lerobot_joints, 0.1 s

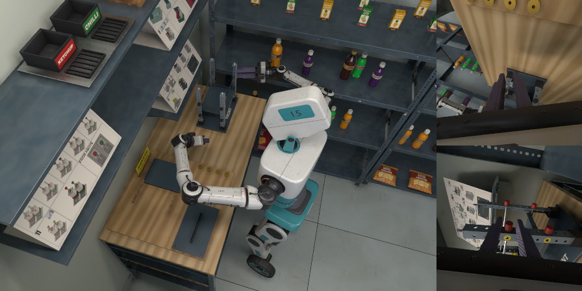R joints -1 68 4 85 -32 37 10, 587 -452 215, 86 50 -9, -9 -2 -100, 32. L joints 98 34 -105 83 -43 58 153, 507 24 155, -10 -67 -74, 84 34 -42, 18. Torso joints 391. Base. Camera -130 882 1727, 30 -46 -83, -85 -53 -1
{"right_j1.pos": -0.6, "right_j2.pos": 68.0, "right_j3.pos": 3.9, "right_j4.pos": 84.6, "right_j5.pos": -31.7, "right_j6.pos": 37.1, "right_j7.pos": 9.6, "right_grip.pos": 25, "left_j1.pos": 98.4, "left_j2.pos": 34.3, "left_j3.pos": -104.7, "left_j4.pos": 82.8, "left_j5.pos": -43.2, "left_j6.pos": 57.8, "left_j7.pos": 153.0, "left_grip.pos": 14, "t1.pos": 390.8, "forward.pos": 0.0, "left.pos": 0.0, "turn_left.pos": 0.0}

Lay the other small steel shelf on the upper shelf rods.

{"right_j1.pos": -6.3, "right_j2.pos": 68.4, "right_j3.pos": 9.5, "right_j4.pos": 84.8, "right_j5.pos": -30.3, "right_j6.pos": 38.9, "right_j7.pos": 8.6, "right_grip.pos": 25, "left_j1.pos": 101.8, "left_j2.pos": 34.4, "left_j3.pos": -108.0, "left_j4.pos": 82.3, "left_j5.pos": -47.6, "left_j6.pos": 62.8, "left_j7.pos": 152.3, "left_grip.pos": 14, "t1.pos": 390.8, "forward.pos": 0.0, "left.pos": -0.1, "turn_left.pos": 0.0}
